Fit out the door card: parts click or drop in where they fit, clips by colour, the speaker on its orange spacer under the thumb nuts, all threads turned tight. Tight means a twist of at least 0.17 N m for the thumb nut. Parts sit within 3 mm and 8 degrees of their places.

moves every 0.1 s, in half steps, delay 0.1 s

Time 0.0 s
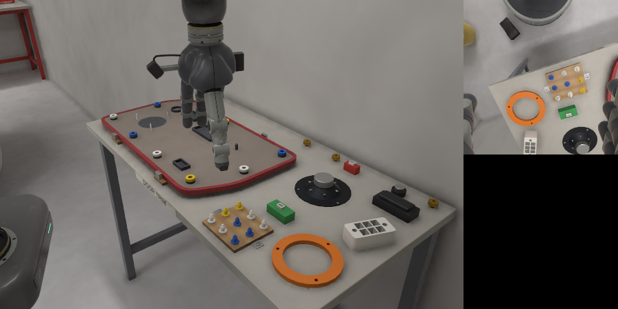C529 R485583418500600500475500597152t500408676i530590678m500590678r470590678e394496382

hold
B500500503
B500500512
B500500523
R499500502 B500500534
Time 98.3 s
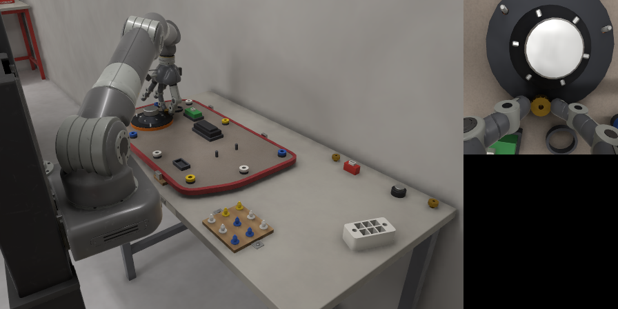C529 R431648611493600495431499573022t500476676i530625657m500521678r470624658e436560518

Rt500504500
Rt500502499m500494498
Rt500511496i500497503m500479492r500497502
Rt500520491i500493506m500466483r500493506
Rt500524489i500491508m500462480r500493506
Rt500524489i500492506m500462480r500492506
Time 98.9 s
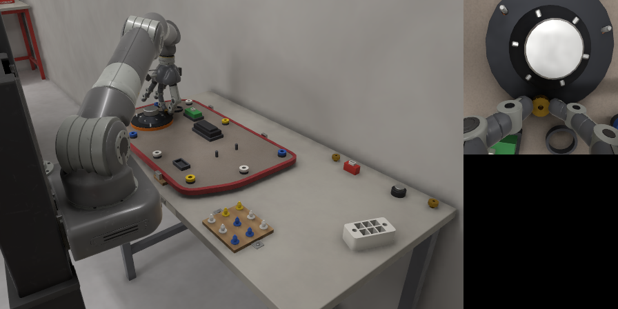C529 R431648611493600495431499573017t500479675i530621661m500519678r470620661e436560518

Ri500492506r500492506
R502498501500502500500i500493505r500492506
R502498501498528499500i500497502r500492505
R501498498495558497500m500463481r500492505
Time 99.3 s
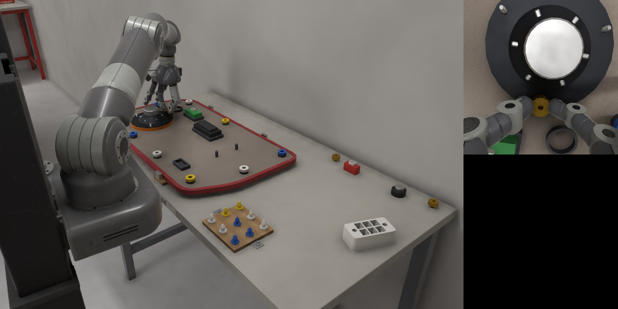C529 R431648611493600495434499575016t500479675i530608671m500519677r470611668e436560518

R501498498494574494500r500493504
R500498500494576494500r500492504
R501498498497550498500
R501498498498520499500r500494503
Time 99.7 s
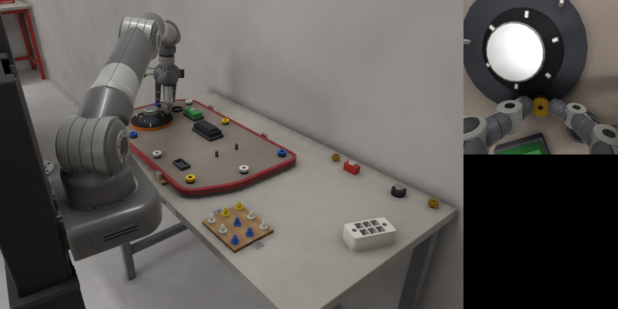C529 R431648611493600494480504598017t500479675i530605672m500519677r470601673e434560518

Rr500495502
R501498498500502500500
hold
hold
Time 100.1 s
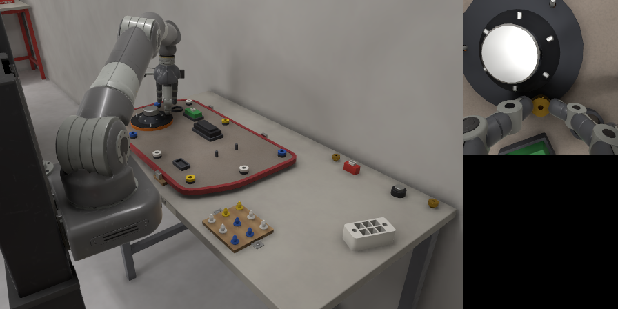C529 R431648611492600495483504599017t500479675i530605672m500519678r470595676e434560518

R500498500497524498500
R500498500495544497500
R501498498497532498500
hold
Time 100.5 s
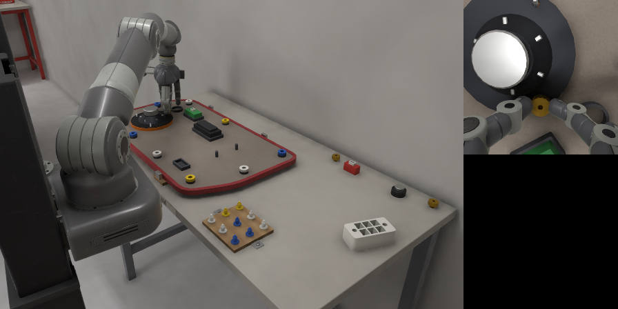C529 R431648611493600494501506600017t500478675i530605672m500519677r470595676e433560518

hold
Rt500519492i500502499m500471487
R500498500500496500500t500506498i500501500m500490497
R500498500503460502500t500499500m500501500
R501498498505424503500t500498500m500502500
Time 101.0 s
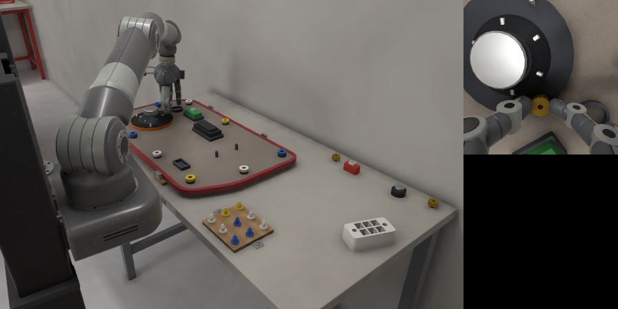C529 R431648612493600495500505600018t500478676i530606672m500519678r470595676e433560518

R501498498507408504500t500497500m500503500
R500500500506408506500t500496500m500503500
R500500500503438502500i500502499m500503500r500502499
R498500499502478501500t500499500m500503500
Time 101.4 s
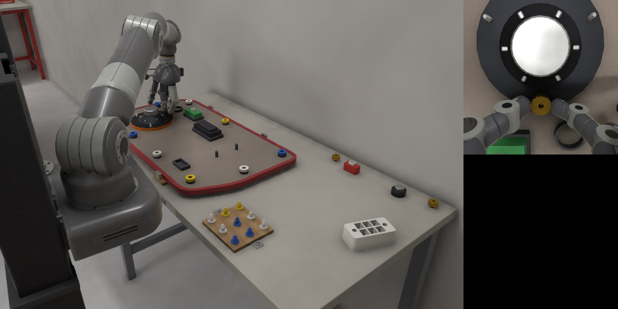C529 R431648611493600495439500579025t500475676i530605672m500523678r470595676e436560518

Ri500505497m500502500r500507497
R501500498t500499500i500510493m500501500r500517491
Rt500502500i500518486m500497500r500527482
Rt500505500m500495500
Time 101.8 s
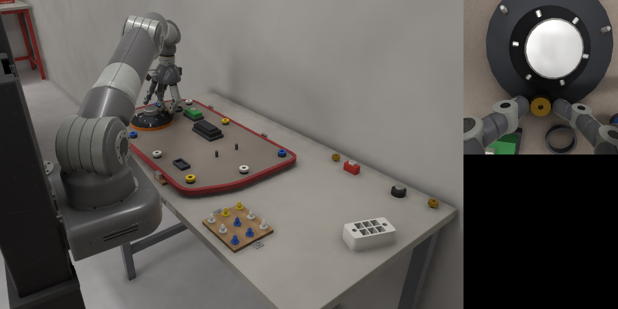C529 R431648611493600495431499573029t500473676i530609669m500525678r470603672e436560518

R503500499m500495500
Rt500505500m500495500
Rt500502500m500496499
Rt500511496i500498501m500481493r500496503
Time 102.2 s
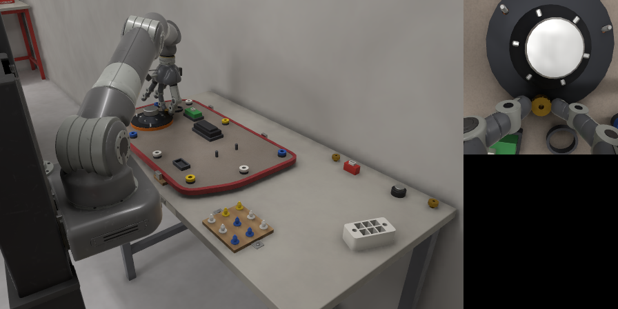C529 R431648611493600495432499573022t500477676i530624658m500522679r470624657e436560518

Rt500520492i500494505m500468485r500493506
Rt500524489i500491507m500462480r500492506
Ri500492506r500492506
Rt500524489i500495504m500462480r500492506
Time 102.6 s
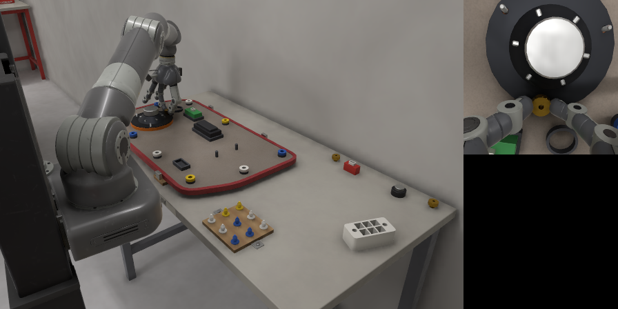C529 R431648611493600495431499573018t500479675i530613667m500520678r470617663e436560518

R500498500498502499500i500498501r500492505
R500498500497526498500r500492505
R501498498496558495500r500492505
R501498498496574495500i500502498r500492505
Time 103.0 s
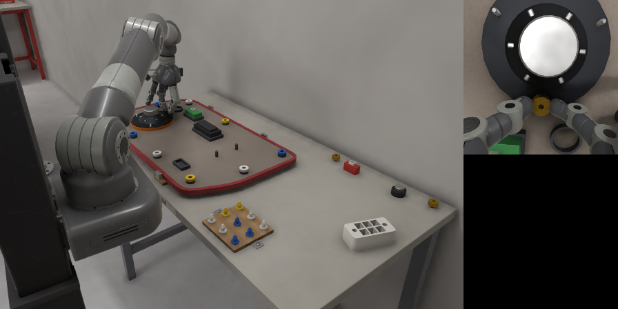C529 R432648612493600494443501582018t500479675i530605672m500520678r470608669e436561518

R497498498495576497500m500463481r500492504
R495498497497552498500r500491504
hold
hold
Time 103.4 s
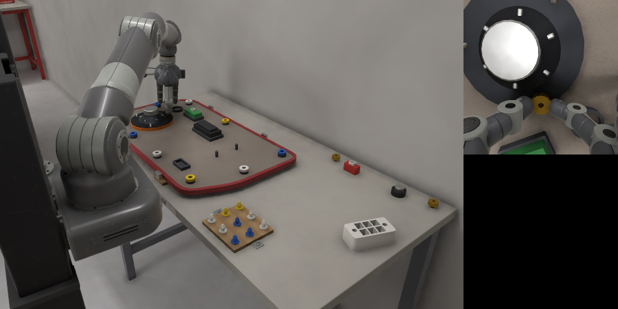C529 R432648611493600495484504599016t500479675i530602674m500519677r470598674e434560518

R498498499498522499500
R498498499497542498500
R497498498497530498500
hold
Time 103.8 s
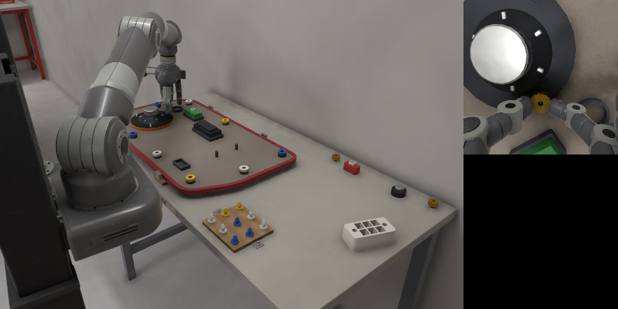C529 R433648611493600495502505600015t500480675i530602674m500517677r470596675e434560518

R491498500499502502500
hold
hold
Rt500518492i500505497m500474488r500499501
R491498500499490502500t500506498i500502499m500491497
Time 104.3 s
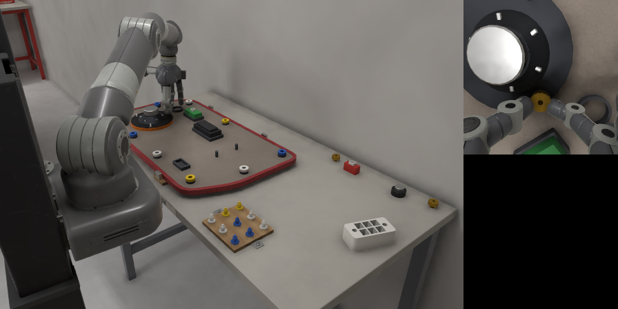C529 R433648611493600495505506600014t500479675i530602674m500517677r470596675e434560518

R491498500502456504500t500499500i500501500m500501500r500501500
R491498500506420506500t500498500m500502500r500500499
R490498497506402506500t500497500m500502500
R497500498507404504500t500497499i500498501m500502499
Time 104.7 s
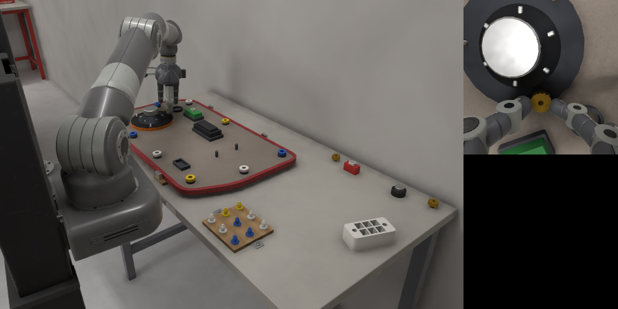C529 R432648612493600495473503596020t500477676i530602674m500521678r470596676e435560518

R500500500505436503500t500497500i500503499m500502500r500506498
R501500498501476503500m500502500r500506498
Rt500499500i500503498m500501500
R500500500i500502499
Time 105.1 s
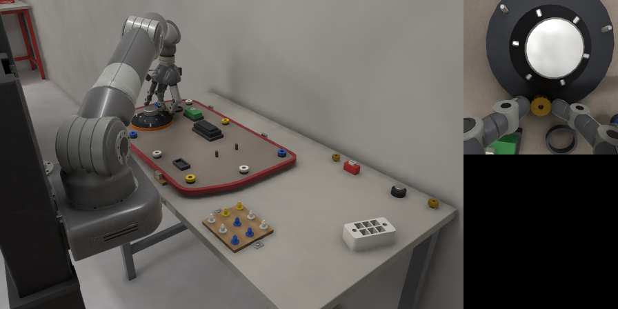C529 R431648611493600494431499572026t500474675i530605672m500523677r470600673e436560518

Ri500504497r500503498
Rt500501501i500521484m500499501r500524484
Rt500504501i500521484m500497501
R500498500m500496501
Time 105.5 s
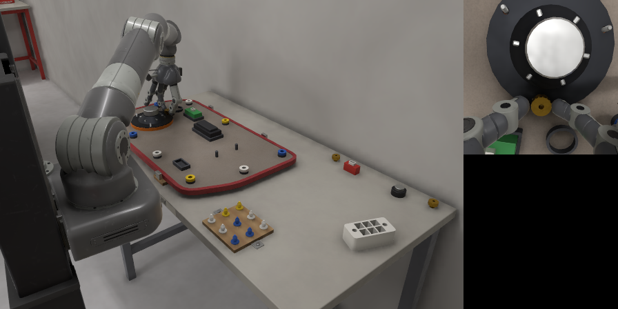C529 R431648611493600494431499573026t500474675i530606671m500524677r470607670e436561518

Rt500505500m500495500
Rt500503500m500500499
Rt500508497i500501499m500487495r500499500
Rt500517493i500497502m500473488r500496504
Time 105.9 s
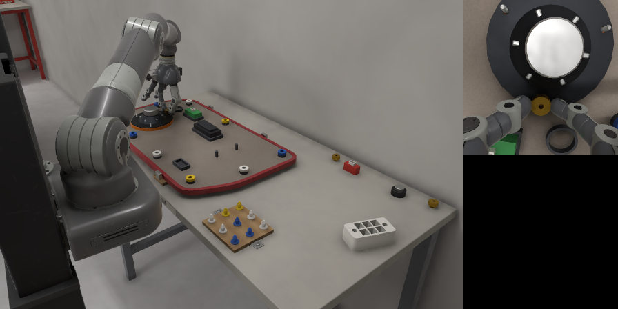C529 R431648611493600494431499573022t500477677i530623659m500522679r470624658e436561518

Rt500525488i500493505m500461480r500493506
Ri500492506r500492506
Rt500525489i500494504r500492506
R501498498500502500500t500524489i500498502m500462481r500492506
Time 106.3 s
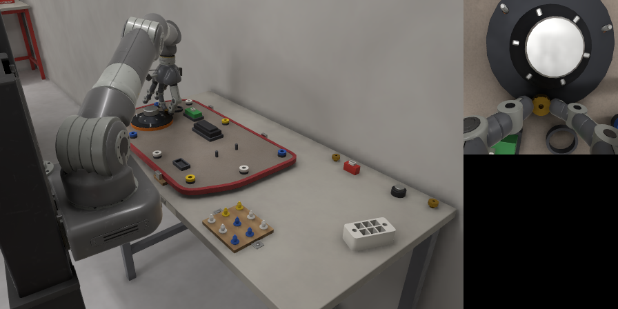C529 R431648612493600494431499573018t500479675i530612667m500520678r470618663e436561518

R500498500499528497500i500501500r500492505
R500498500496560495500i500502499r500492505
R498498499493574496500t500523490m500464482r500492505
R495498497495574497500i500499501r500492505
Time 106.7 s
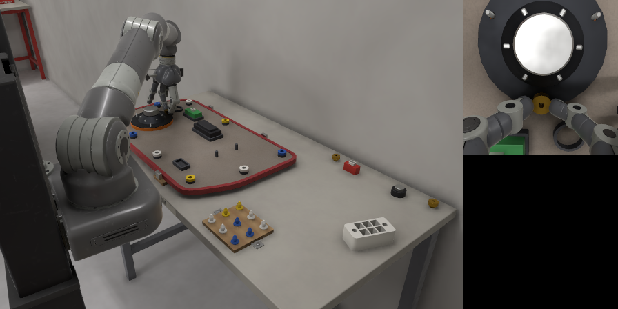C529 R432648612493600495449501586016t500479675i530609670m500519677r470607670e435561518

R495498497497550498500t500524489m500464482r500492504
R495498497498520499500r500495502
Rm500464481r500497501
Rr500496502
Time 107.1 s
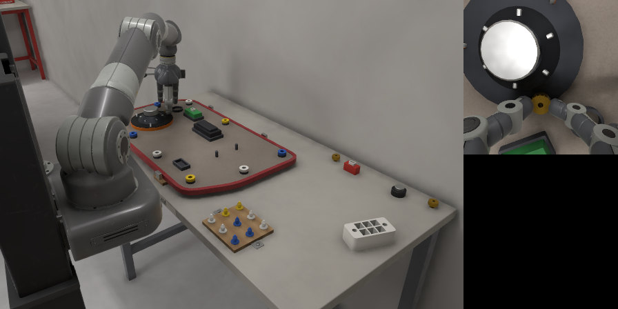C529 R432648612493600495484504599016t500479675i530607671m500519677r470598675e434560518

hold
R497498498498518499500
R497498498497538498500
R496498500497532498500
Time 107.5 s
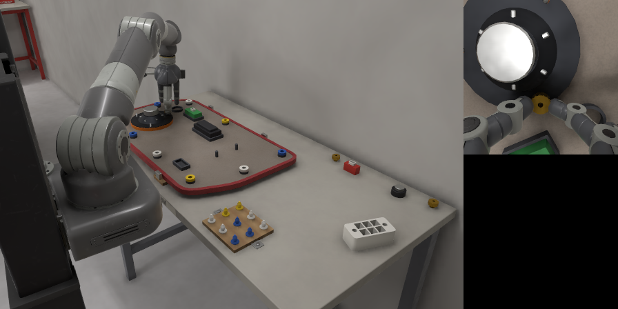C529 R432648612493600495493505600017t500479675i530606672m500519677r470595677e434560518

R494498499497514501500
hold
R491498500
Rt500521491m500471486
Rt500509497i500501500m500487496
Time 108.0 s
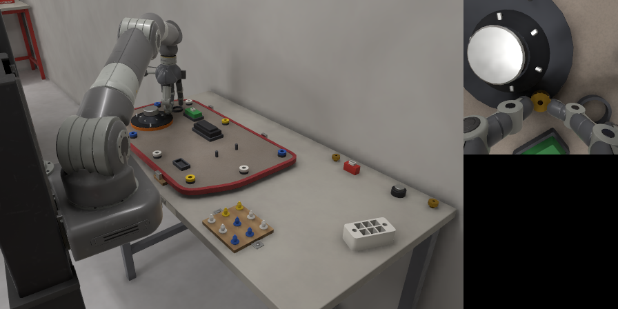C529 R433648611493600494504506600014t500479675i530606672m500517677r470595677e433561518

R491496500t500499500m500501500
Rt500498500m500502500
R491496500t500497500i500500501m500502500
R491486500t500497499i500500501m500503499
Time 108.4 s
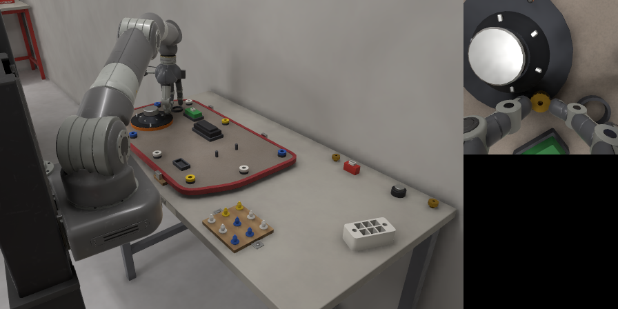C529 R432648611493600494504506600020t500477676i530606671m500520678r470595677e433561518

R497474498t500490500i500507495m500510500r500512493
R511460493t500486500i500507495m500516500r500517491
R527454485501496498500t500489500i500511492m500512501r500517490
R553464472501492498500i500511492r500516489e531450474
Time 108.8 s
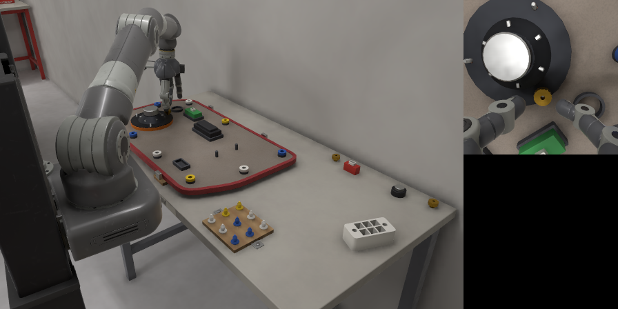C529 R433641611493600494504506600042t500467676i530612667m500532678r470607670e433558517

R577480458501490498500t500498500i500510492r500513490e547442467
R592494451501488498500i500508493r500511491
R593500449502488497500
R591504448502488497500
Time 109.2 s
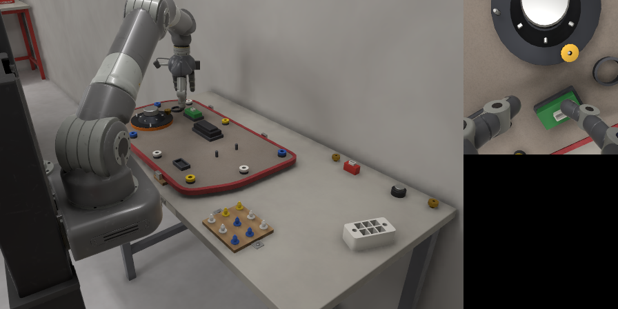C529 R450637601495600495495504600049t500463676i530622659m500535678r470622659e442545510

R590504450501488498500i500503497r500502499
R592506451502488497500
R593506449500488496500
R593506449500488496500
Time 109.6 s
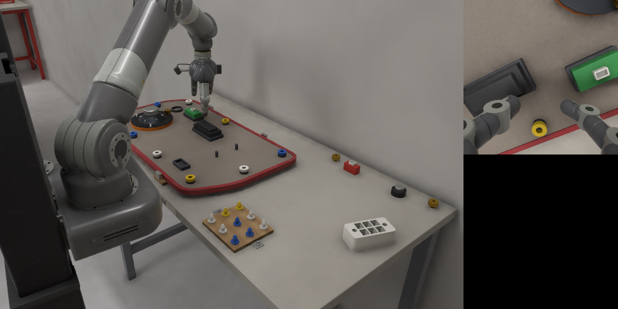C529 R471639590498600497486503599049t500463676i530622659m500535678r470625657e451537502

R592506451502488497500i500504496
R590506450502488497500
R593506449502488497500
R593506449501490498500
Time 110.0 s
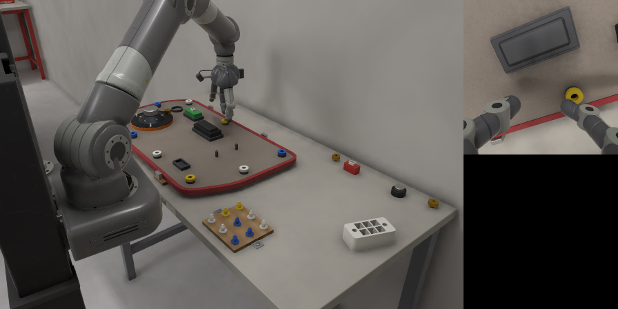C529 R492640579501600499476502597049t500463676i530622659m500535678r470625657e460533495

R592506451501490498500
R592506451502488497500
R590506450504488498500
R591506448504488498500
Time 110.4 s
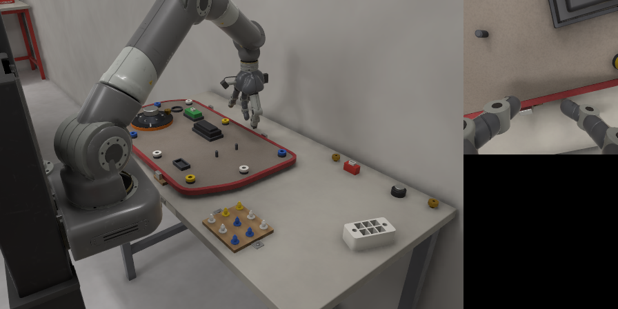C529 R513642568502600500467500594049t500463676i530622659m500535678r470625657e469531488

R593506449502488497500
R590506450502488497500
R590506450504488498500
R593506449504488498500
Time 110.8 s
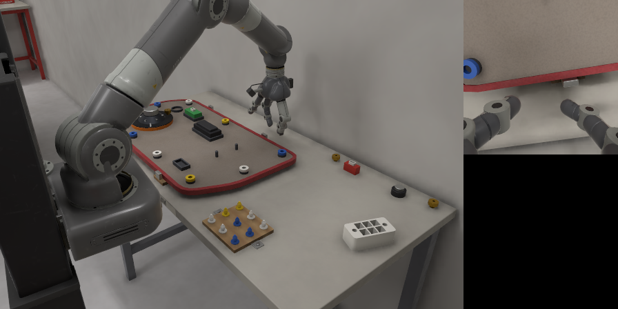C529 R533643556504600503458499591049t500463676i530622659m500535678r470625657e478532481

R595506450504488498500
R592508451502488497500
R590508450502490497500
R592508451504490498500
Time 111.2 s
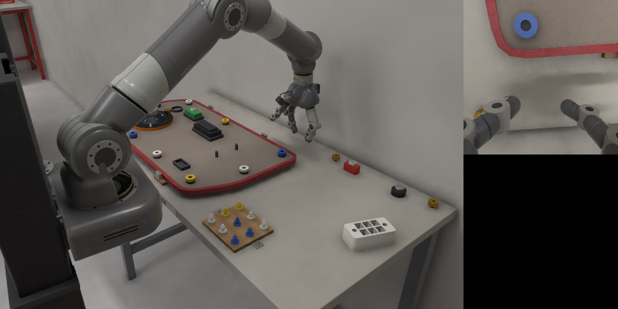C529 R554645545505600505450498586049t500463676i530622659m500535678r470625657e488536475

R590512450504488498500
R580516456504490498500
R567518462503492499500
R549520475501494498500
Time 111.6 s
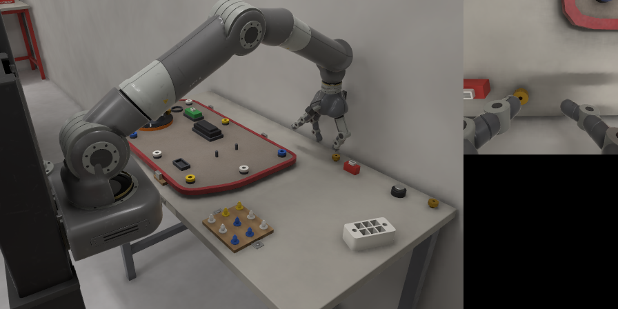C529 R573648535505600508443496582049t500463676i530622659m500535678r470625657e498544469

R529522485501496498500
R513514494
R503504499
hold
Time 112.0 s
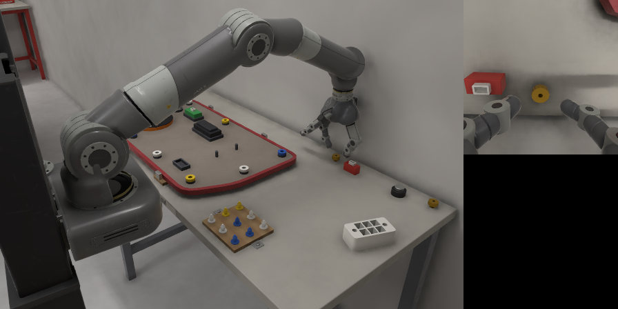C529 R579651532505599509440496580049t500463676i530622659m500535678r470625657e502550468

hold
R500508500t500502500i500503498m500498500
R497518501t500505500m500495500
R497524501
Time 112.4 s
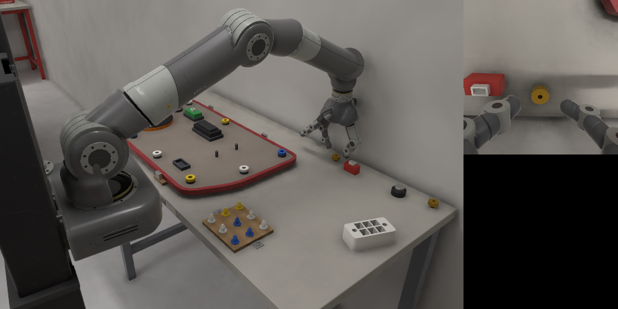C529 R578653532505599509441496580047t500464676i530623658m500534678r470625657e502550468

R499524502t500505500m500495500
R500520500t500505500m500495500
R500512500t500505500m500495500
R500506500t500505500m500495500
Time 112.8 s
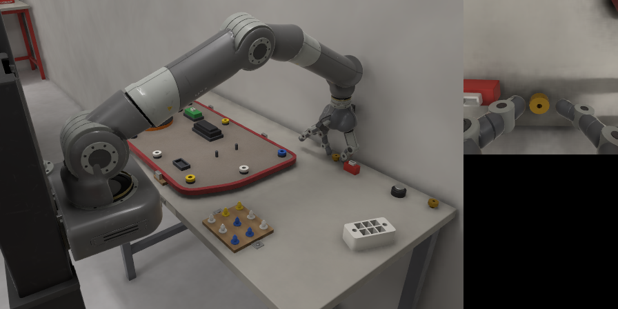C529 R578658532505599509441496580035t500470676i530624657m500528678r470625657e503552468

R500504500t500504500m500495500
Rt500504500m500495500
Rt500504500m500495500
R498500499t500504500m500495500
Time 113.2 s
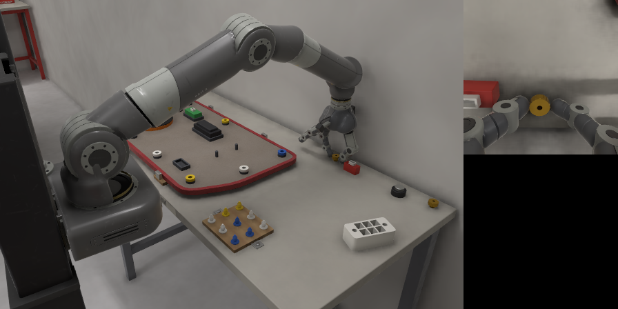C529 R578658532505599509441496580025t500474676i530625657m500522678r470625657e503552468

Rt500499500m500495500
Rt500506498i500498502m500490496r500498502
R500498500t500513495i500493506m500480491r500495505
R501486498t500520492m500473487r500493506
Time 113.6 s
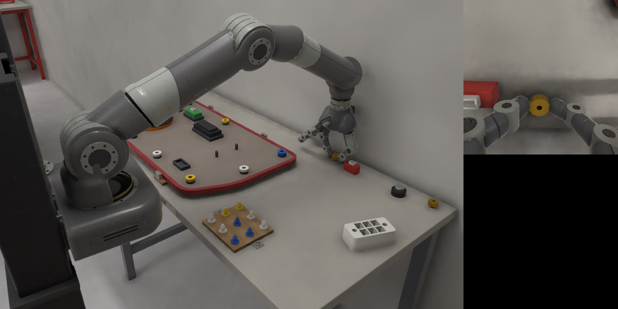C529 R578658532505599509441496580021t500475676i530624658m500519678r470624658e503552468

R500468500i500492506m500475488r500492507
R495446501t500519493i500492506m500474489r500492506
R485432505t500514496i500492506m500482493r500492506
R467424513500502500500t500508498i500492505m500490497r500492506
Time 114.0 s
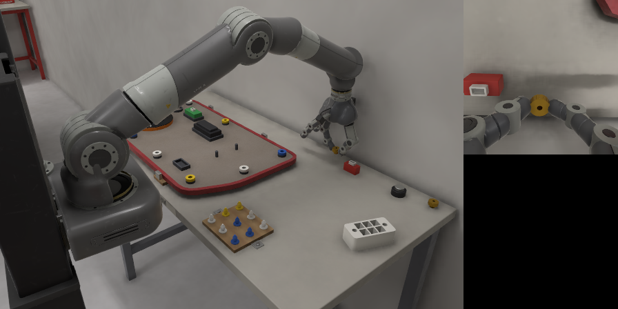C529 R577650532506599509441496580018t500477675i530614665m500518677r470614666e502549468

R449422521500504500500t500509497i500492505m500487495r500492505
R428436530500504500500t500509497i500492505
R415456537499504502500t500511496i500492505m500484493r500498501
R408478540499504502500t500510497i500492505m500486495r500496502
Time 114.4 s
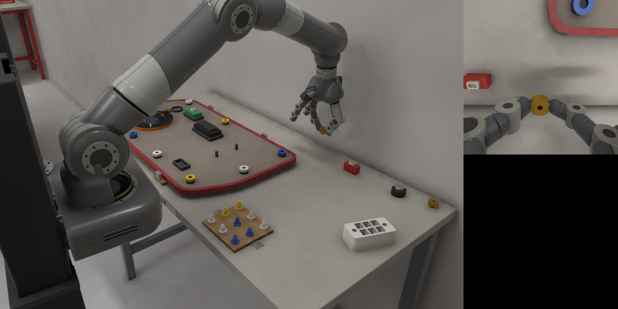C529 R564635538506599510443496582020t500476675i530605672m500519678r470605671e493536467

R406490541499506502500t500511496i500494503m500484494r500495503
R403496541499506502500t500509497m500487495
R403498541500506500500t500511496m500484494r500496502
R401500540t500513495i500498501m500481492
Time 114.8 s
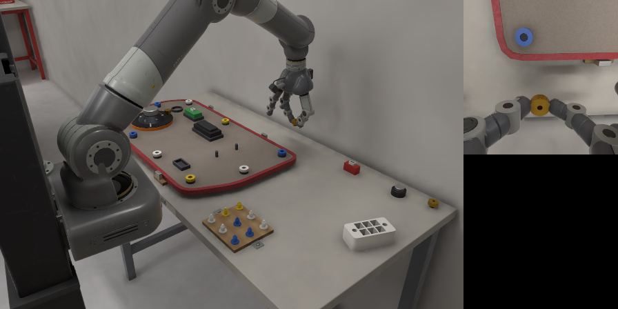C529 R543632547507599509446496584019t500476675i530597675m500519678r470601674e482527470

R402498539499504502500t500515495i500498501m500478491
R404498540499506502500t500517494m500476489r500498501
R403500541499506502500t500514495i500498500m500478491r500498501
R403500541500504500500t500516494i500499500m500475489
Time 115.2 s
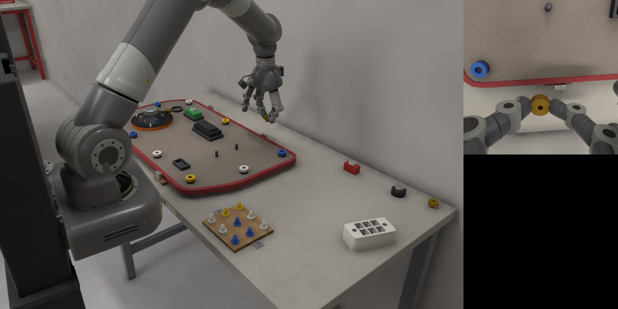C529 R521632556507599508450496587019t500477675i530596676m500519678r470599675e472521473

R403500541500504500500t500518493m500473487
R404500540499506502500r500499500
R404500540499506502500
R403500541502504501500m500473488r500499500
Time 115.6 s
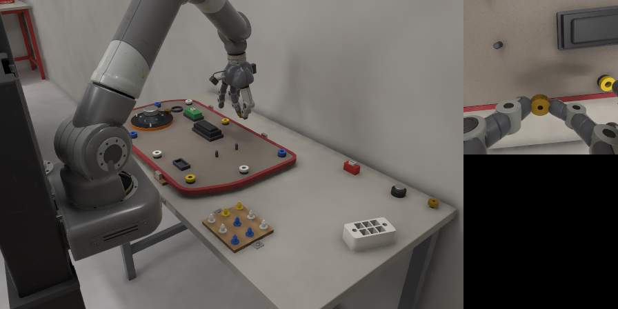C529 R499632566507599508454496589018t500477675i530595676m500519677r470597676e463519478

R403498541502504501500r500498501
R404498540500506500500
R404500540500506500500
R403500541500504500500
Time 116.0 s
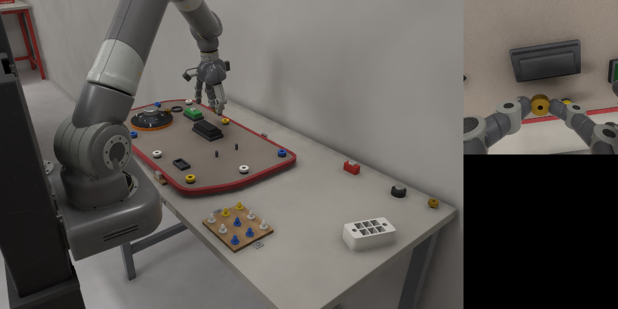C529 R478632575507599508458496590018t500477675i530595676m500519677r470595676e455519483

R403500541500504500500
R404500540500506500500
R404498540502506501500
R404498540502504501500
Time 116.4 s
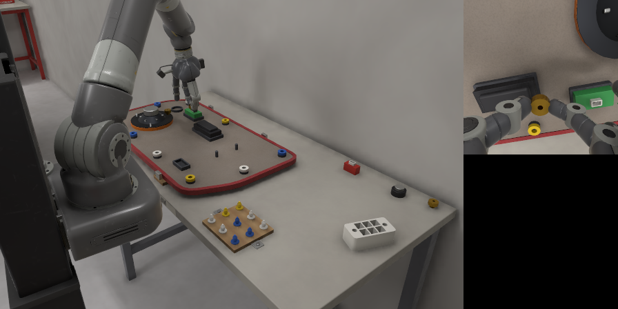C529 R456632584508599507462496592018t500477675i530595676m500519677r470595677e446521489

R404500540500504500500
R403500541500506500500
R403500541502506501500
R404500540502504501500
